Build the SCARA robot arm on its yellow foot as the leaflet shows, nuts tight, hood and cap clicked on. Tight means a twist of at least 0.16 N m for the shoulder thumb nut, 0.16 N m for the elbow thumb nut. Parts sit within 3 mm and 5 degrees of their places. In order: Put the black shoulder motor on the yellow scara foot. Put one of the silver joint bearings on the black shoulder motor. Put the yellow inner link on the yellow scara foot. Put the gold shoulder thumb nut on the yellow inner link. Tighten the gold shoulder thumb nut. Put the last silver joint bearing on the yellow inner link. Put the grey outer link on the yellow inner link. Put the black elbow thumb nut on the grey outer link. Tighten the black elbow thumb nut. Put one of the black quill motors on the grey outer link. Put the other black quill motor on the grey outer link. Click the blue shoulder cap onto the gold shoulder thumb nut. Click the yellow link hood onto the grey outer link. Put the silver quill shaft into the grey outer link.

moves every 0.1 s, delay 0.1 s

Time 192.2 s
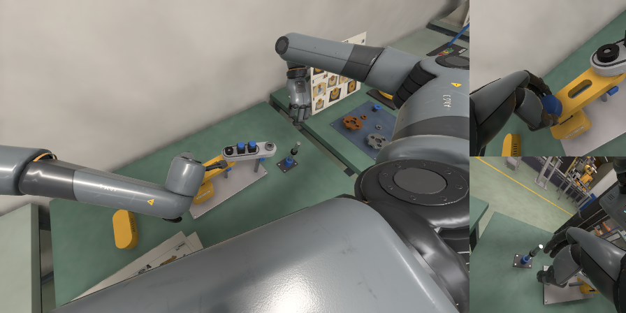C558 R555615370500600501516500401040t517518623i526575624m506575624r487540566e590548321 L461629316500600501552501415043t516483623i526424625m506423624r487458556e393545279

L500500501
L500500501
hold
hold
hold
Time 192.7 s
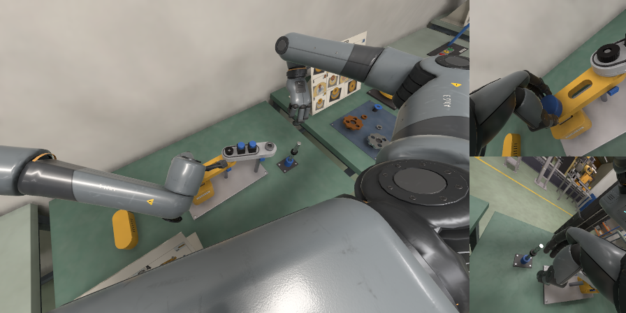C558 R555615370500600500516500401040t517518623i526575624m506575624r487540566e590548320 L461629316500600500552500415043t516483623i526425624m506423624r487458556e392545278

hold
L500499500
L500496500
hold
hold
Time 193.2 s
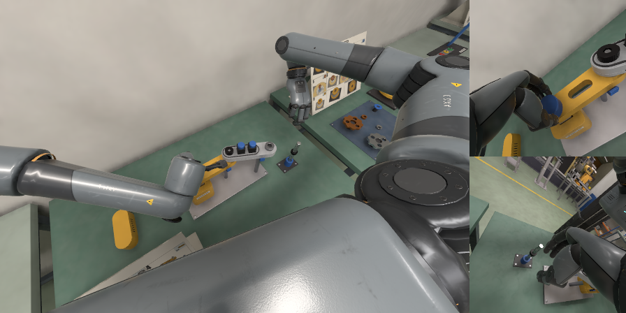C558 R555615370500600500516500401040t517518623i526575624m506575624r487540566e590548320 L461629316500600500552500415043t517483624i526425624m506423624r487458556e392544277

Lt505456484i498522495m500522493r500499500
hold
Lt503466490i499517496m500517495
L500499500t501488498i500506499m500506498
L500501500t500501500i500499500m500499500r500501500
Lt500501500
L500499500t500501500i500498500m500498500
L500495500t500501500i500498500m500498500
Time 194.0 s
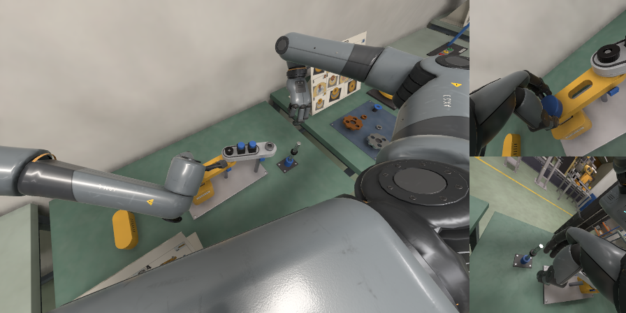C558 R555615370500600500516500401040t517518623i526575624m506575624r487540566e590548320 L461629316500600500552500415048t516486624i526423625m506422625r487458556e392545278

L500490500499501500500t501505500i501494500m500494500r500500502
L499480500t501510499i501490500m500490500r500501505
L497471501500503500500t501513500i501486500m500486500r500500506e494478492
L488466506500508500500i501489500m500489500r500501506
L477467514500513500500t500504500i500495500m500495500r500501505
